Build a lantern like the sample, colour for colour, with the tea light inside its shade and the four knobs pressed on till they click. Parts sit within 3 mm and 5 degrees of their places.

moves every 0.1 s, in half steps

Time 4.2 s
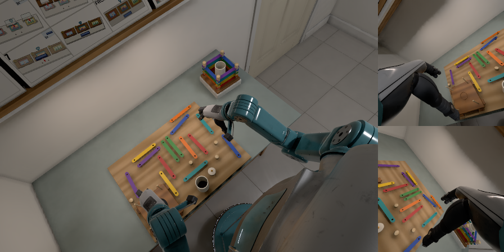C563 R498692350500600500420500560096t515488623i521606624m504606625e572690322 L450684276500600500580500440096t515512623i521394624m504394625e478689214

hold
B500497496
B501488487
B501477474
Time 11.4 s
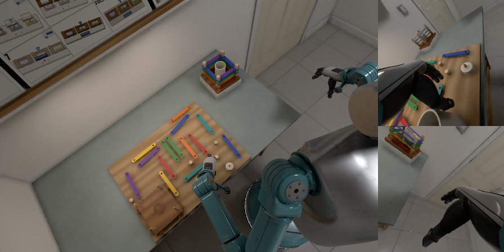C563 R626724407500600500469500595096t515488623i521606624m504606625e672722345 L494749320500600504490504401060t515490625i521416626m504415625e523701232

L506484502500510500500
L512482503500518500500
L520486506500524500500
L525492509500530500500
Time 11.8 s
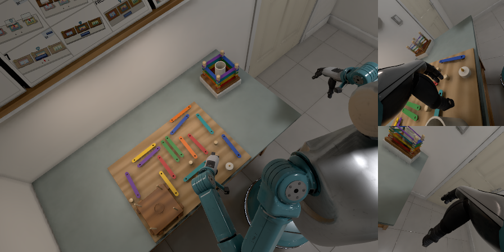C563 R626724407500600500469500595096t515488623i521606624m504606625e672722345 L497745321500600504475504403060t515490625i521416626m504415625e519699232

L525498509501534498500
L523506508499532497500
L520512506500526500500
L516516505500518500500
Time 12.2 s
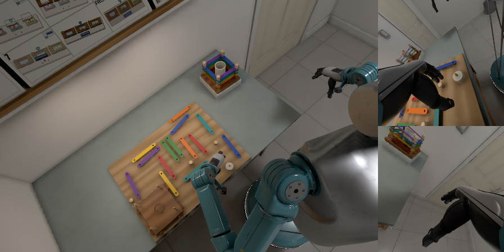C563 R626724407500600500469500595096t515488623i521606624m504606625e672722345 L502747322501600504455504411060t515490625i521416626m504415625e512697234

L509516504500510500500
L504510500
hold
hold
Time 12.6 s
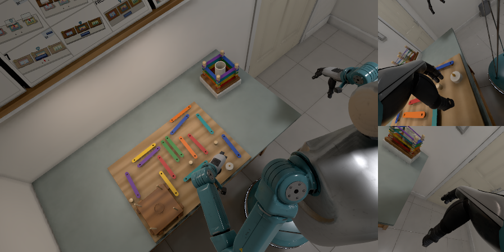C563 R626724407500600500469500595096t515488623i521606624m504606625e672722345 L503749323502600503452504412060t515490625i521416626m504415625e511698235

hold
hold
L503492502
L509484504
L527482506
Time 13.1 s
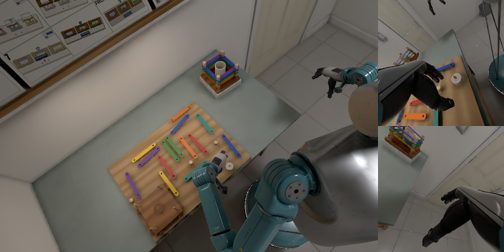C563 R626724407500600500469500595096t515488623i521606624m504606625e672722345 L504746323502600503452504412060t515490625i521416626m504415625e511697235

L546486510
L552498512
L545510512e521518504
L531516508
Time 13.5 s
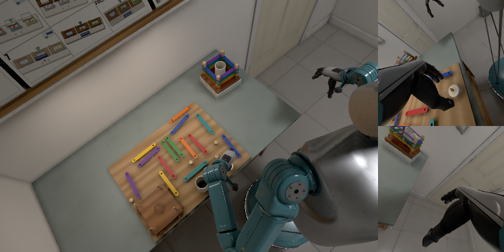C563 R626723407500600500469500595096t515488623i521606624m504606625e672722345 L514747326501600503452504412060t515490625i521416626m504415625e514700235

L517518504
hold
hold
L500500500
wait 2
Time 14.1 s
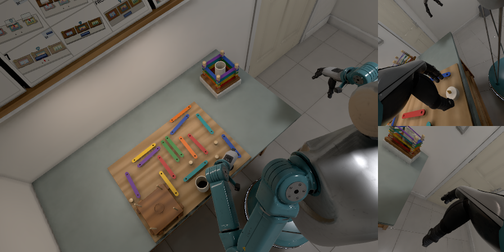C563 R626724407500600500469500595096t515488623i521606624m504606625e672722345 L516749326502600503452504412060t515490625i521416626m504415625e516701235

L500516500t500495500i500505500m500506500
L498534499t500490500i500510500m500511500
L498542499t500489500i500511500m500512500
L500540500501500498500t500489500i500512500m500512500
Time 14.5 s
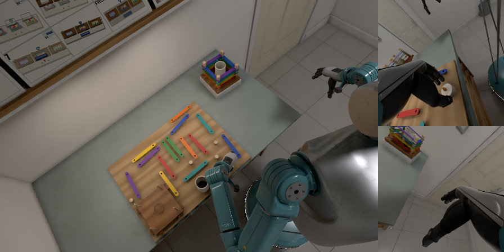C563 R626724407500600500469500595096t515488623i521606624m504606625e672722345 L516756326502600503452504412039t515481625i521426626m504427625e517702236

L500530500t500490500i500506500m500510500
L500518500500500500500t500494500i500507500m500505500
L500510500t500499499i500503499m500501499
Lt500495498i500506498m500502498
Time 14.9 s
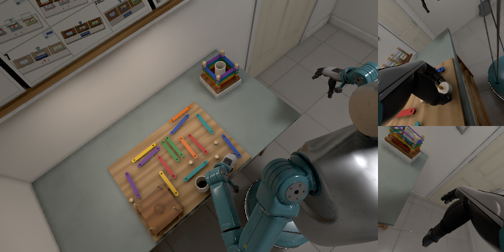C563 R626724407500600500469500595096t515488623i521606624m504606625e672722345 L516759326502600504452504412032t515478625i521431626m504431625e518703236

Lt500490498i500507498
Lt500490498
Li499506499
Lm500503500
L500498500
L500486500
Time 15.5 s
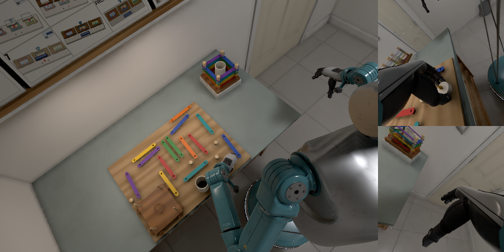C563 R626724407500600500469500595096t515488623i521606624m504606625e672722345 L516759326502600504452504412031t515477624i521431626m504431625e518703236

L498468499t501493499i500506499
L497440498t501495499i500505499m500502499e490488493
L490422493500498500500
L464422479500494500500t500493499
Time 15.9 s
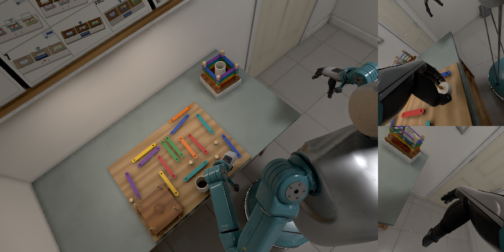C563 R626724407500600500469500595096t515488623i521606624m504606625e672722345 L515750326502600504452504412031t515478624i521432626m504432625e516700234

L435432465498492499500
L418444457498490499500t500491498i500506498
L412454452500488500500m501502499e500472478
L408464448499486502500t501491498e504480483
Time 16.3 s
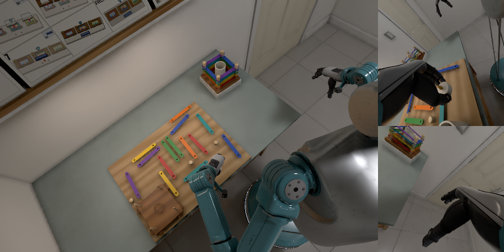C563 R626724407500600500469500595096t515488623i521606624m504606625e672722345 L499734317502600504459504409031t515477624i522432625m504431625e513692229

L404470445499486502500i499506499
L403474447500488500500
L403478447500488500500
L403484447497486501500
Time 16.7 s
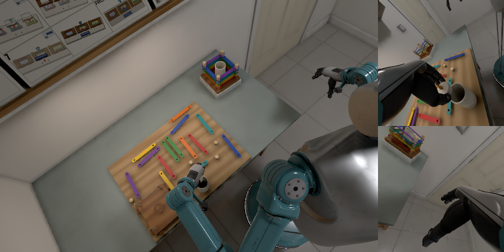C563 R626724407500600500469500595096t515488623i521606624m504606625e672722345 L478728305502600504468505405031t515477624i521432625m504431625e512689228

L403490447497486501500
L402498446499486502500
L402506446499486502500
L403514447499486502500
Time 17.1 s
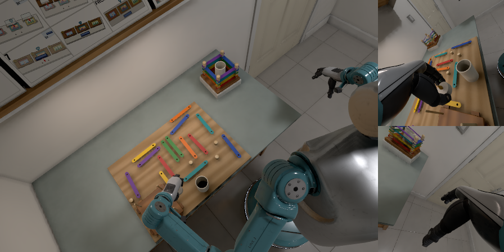C563 R626724407500600500469500595096t515488623i521606624m504606625e672722345 L457728293502600504478504403031t515477624i521432625m504431625e506687230

L407526449499488502500
L413544454499488502500
L423560457497488501500
L442572468497492501500
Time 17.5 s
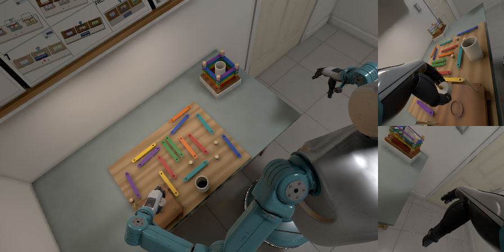C563 R626724407500600500469500595096t515488623i521606624m504606625e672722345 L438736283502600504487505401031t515477624i521432625m504431625e498686236

L461576479498496503500
L480566490498496503500e486510522
L493546496
L498524499
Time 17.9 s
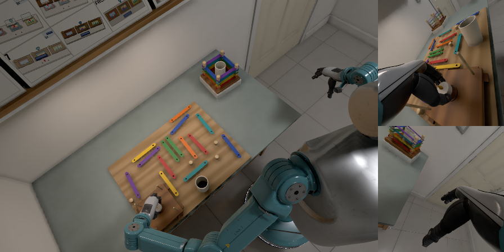C563 R626723407500600500469500595096t515488623i521606624m504606625e672722345 L433749280501600504490504401031t515477624i521432625m504431625e494688242

hold
hold
hold
hold
L500508500
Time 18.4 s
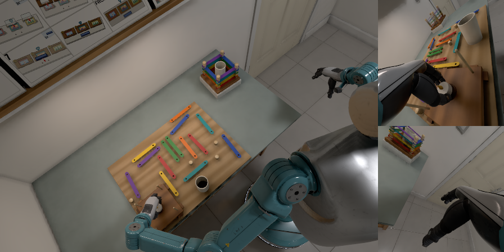C563 R626724407500600500469500595096t515488623i521606624m504606625e672722345 L433750280500600504490504401031t515477624i521432625m504431625e494689242

L502514501
L502514501
L500512500
L500510500
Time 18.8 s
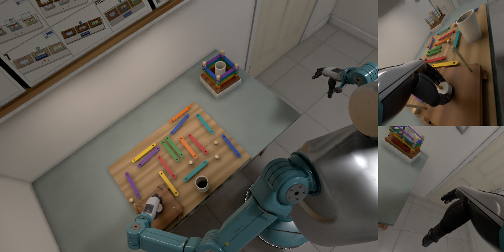C563 R626724407500600500469500595096t515488623i521606624m504606625e672722345 L433753280500600504490504401031t515477624i521432625m504431625e494690243

L500506500
hold
hold
L500502500t502493499i500505499m500502500
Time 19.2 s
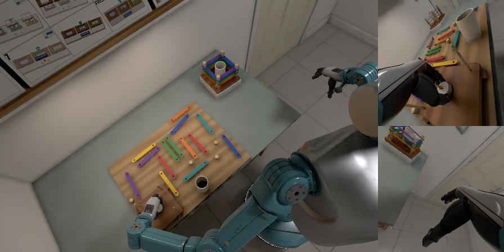C563 R626724407500600500469500595096t515488623i521606624m504606625e672722345 L433754280500600504490504401031t515477624i521432625m504431625e494690243

Lt501498500i500502500m500501500
Lt500501500i500499500m500499500
L500500500t499501500i500499500m500498500
L500498500t499502500i500498500m500497500
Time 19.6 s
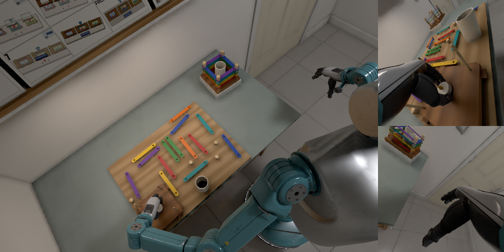C563 R626724407500600500469500595096t515488623i521606624m504606625e672722345 L433754280500600504490504401034t515479624i521430626m504430625e494690243

L500494500t500502500i500497500m500497500
L500480500t500505500i500493500m500494500
L500464500i500493500m500494500
L502440504500502500500
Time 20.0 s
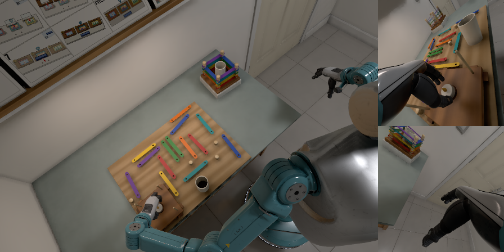C563 R626724407500600500469500595096t515488623i521606624m504606625e672722345 L433748280500600503490503401045t515483624i521423626m504423625e494689242

L509420513500504500500
L523414534501510498500
L535420556501516498500
L548440574500522500500
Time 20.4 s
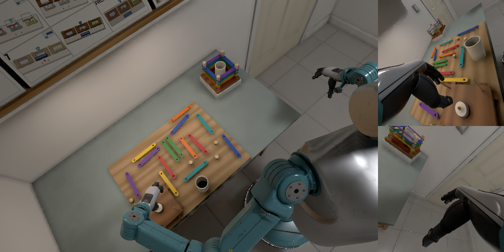C563 R626724407500600500469500595096t515488623i521606624m504606625e672722345 L439731289500600503481503402047t515484624i521422626m504422625e495684237

L557464585500526500500e491492503
L560484591501528498500e482494512
L561498594501528498500e479498522
R500500500 L561510594501528498500e473500530
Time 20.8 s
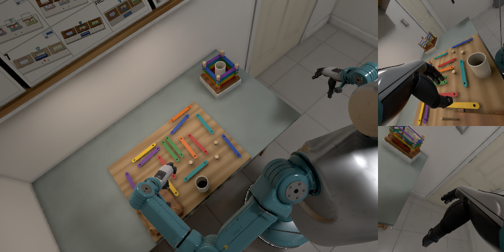C563 R626723407500600500469500595096t515488623i521606624m504606625e672722345 L452728309501600502461503408047t515484624i521422626m504422625e492683240

L562518592501528498500
L562526592501528498500
L560530591503528499500
L558538590503526499500
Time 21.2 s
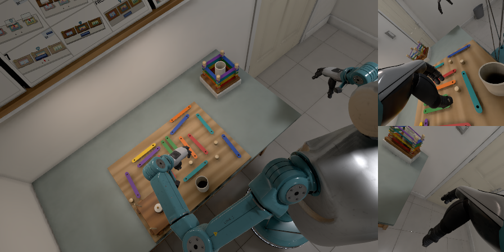C563 R626724407500600500469500595096t515488623i521606624m504606625e672722345 L465734329502600502443503418047t515484624i521422626m504422625e485683248

L557544589503526499500
L555548585503526499500
L551554580503524499500
L544558569503520499500
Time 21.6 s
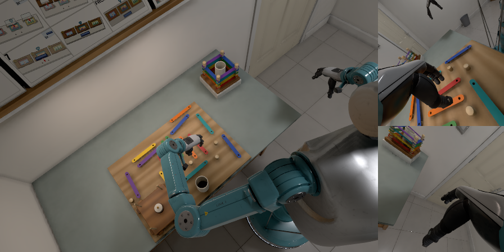C563 R626724407500600500469500595096t515488623i521606624m504606625e672722345 L477744346503600502429504430047t515484624i521422626m504422625e479684263

L535556556502516501500
L524546537502510501500
L511534519500506500500
L505520508
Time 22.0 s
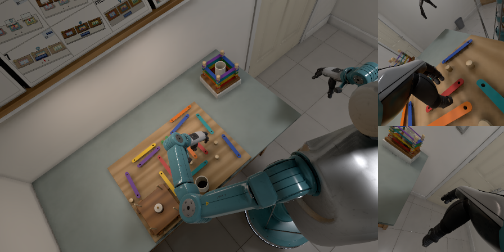C563 R626724407500600500469500595096t515488623i521606624m504606625e672722345 L481753353503600502424504435047t515484624i521422626m504422625e481693273

hold
hold
hold
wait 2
L488516511502498501500t500496500i500504500m500502500
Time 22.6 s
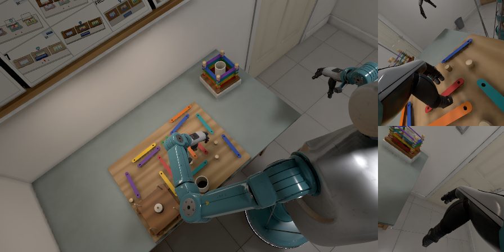C563 R626724407500600500469500595096t515488623i521606624m504606625e672722345 L481754353503600502424504435047t515484624i521422626m504422625e481693274

L478530519t500494500i500509500m500508500
L486526515t500494500i500506500m500510500
L494516506t500495500i500506500m500505500
L500508500t500496500i500504500m500504500
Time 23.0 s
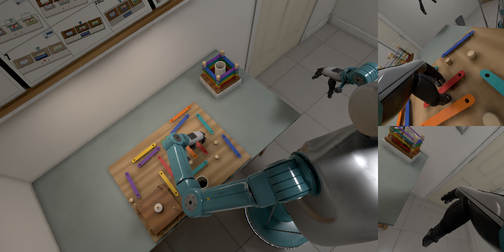C563 R626724407500600500469500595096t515488623i521606624m504606625e672722345 L478759356503600502424504435032t515477624i521431626m504431625e483696278

Lt500496500
Lt500498499i500503499m500501500
Lt500494499i500505499m500502500
Lt500496500i500503500m500503500
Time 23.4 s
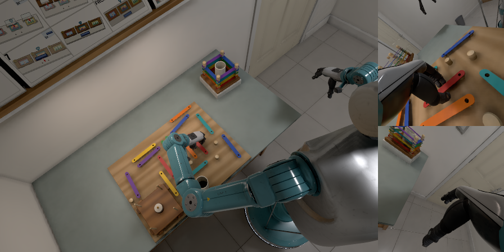C563 R626724407500600500469500595096t515488623i521606624m504606625e672722345 L478759356503600503424504435023t515472624i521436625m504434625e483696278

Lt500492500i500504500m500505500
Lt500498500i500504500m500505500
Lt500497500i500505500m500505500
Lt500499500i500501500m499500500
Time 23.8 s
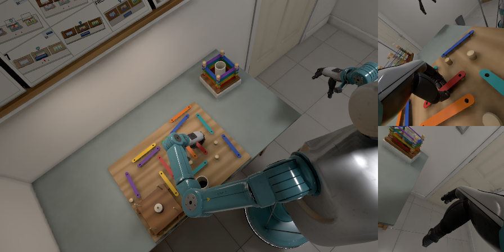C563 R626724407500600500469500595096t515488623i521606624m504606625e672722345 L478759356503600503424504435016t515470624i521439626m504439625e483696278

Lt500497499
Lt500495499i499502499m500501499
hold
hold
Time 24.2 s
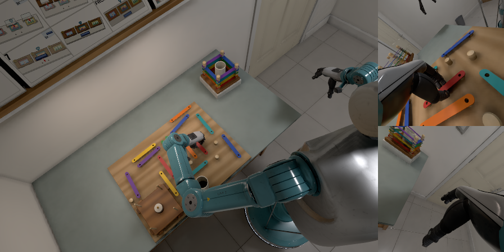C563 R626724407500600500469500595096t515488623i521606624m504606625e672722345 L478759356503600503424504435015t515468624i521438625m504438625e483696278

L500486500501498498500
L498468496501496498500
L486446484500490500500
L475432472500480500500
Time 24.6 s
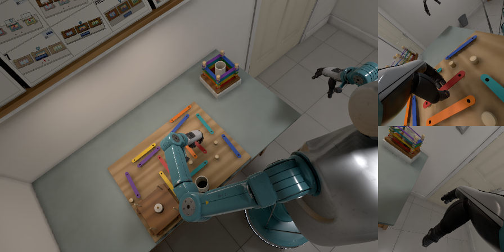C563 R626724407500600500469500595096t515488623i521606624m504606625e672722345 L476751354503600503428504430015t515468624i521438625m504438625e481693274

L463434457500470500500
L457442448500466500500
L455452447500464500500
L454460446501462498500
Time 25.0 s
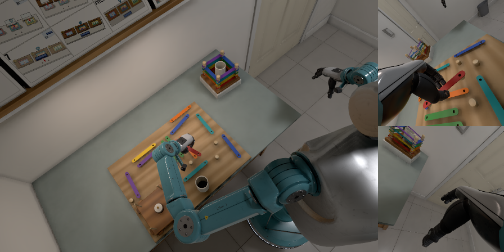C563 R626724407500600500469500595096t515488623i521606624m504606625e672722345 L467739343502600504449504414015t515468624i521438625m504438625e479681259

L452466445501462498500
L452470445500462500500
L452474445497460501500
L452478445497460501500
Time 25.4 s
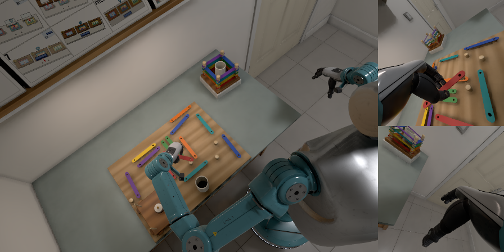C563 R626724407500600500469500595096t515488623i521606624m504606625e672722345 L457732331501600504476504403015t515468624i521438625m504438625e485681248

L452480445500462500500
L452482445500462500500
L452484445499462502500
L454486446499462502500
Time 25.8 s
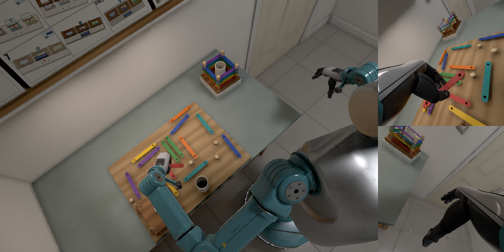C563 R626724407500600500469500595096t515488623i521606624m504606625e672722345 L446728319499600505505505400015t515468624i521438625m504438625e491683240

L454486446500462500500e521496475
L454488446500462500500
L454490446500462500500
L454490446500462500500
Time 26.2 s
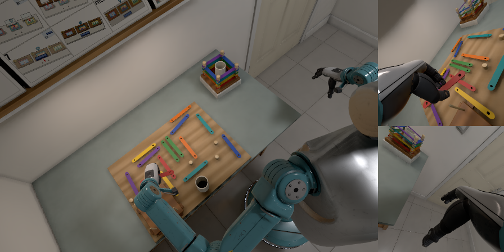C563 R626724407500600500469500595096t515488623i521606624m504606625e672722345 L436726307499600505533505406015t515468624i521438625m504438625e496683236

L452492445497462501500
L454496446497462501500
L459500452500466500500
L466502461500472500500
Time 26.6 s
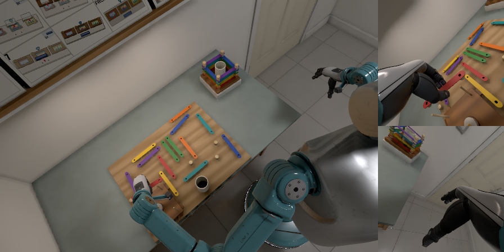C563 R626724407500600500469500595096t515488623i521606624m504606625e672722345 L427725296498600504557504418015t515468624i521438625m504438625e498683233

L475504472499480502500
L485506483499488502500
L494506491
L498502499500498500500
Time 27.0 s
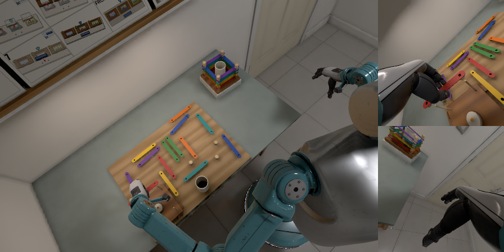C563 R626724407500600500469500595096t515488623i521606624m504606625e672722345 L424726293497600503563504422015t515468624i521438625m504438625e499683233

L500500500
hold
hold
L500512500
L501524498500502500500
